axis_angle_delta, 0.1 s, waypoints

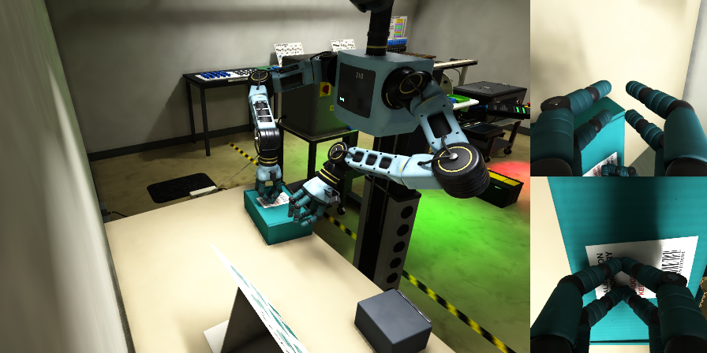R 408 -15 90, 2 2 -100, -100 -1 -2, 0, tips 19 -2 130, 19 7 131, -19 7 132, -19 -1 128. L 394 201 139, 61 1 -80, 80 0 61, 14, tips 18 15 131, 19 -15 131, -19 -15 131, -19 15 131. Base. Camera 748 928 689, -29 -84 -46, -94 33 -1

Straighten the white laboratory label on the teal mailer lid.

right position: -2.6 -0.1 -0.9; rotation: -0.81 0.52 0.28 0.6; thumb: 0.0 2.6 -1.8; index: 0.0 -3.8 -3.0; middle: 0.0 -4.2 -3.4; ring: 0.0 3.4 -2.8
left position: 0.0 0.0 0.0; rotation: -0.03 -0.88 0.47 0.5; gripper: 1.4; index: 0.0 0.0 -0.1; middle: 0.0 0.1 0.0
base: 0.0 0.0 0.0
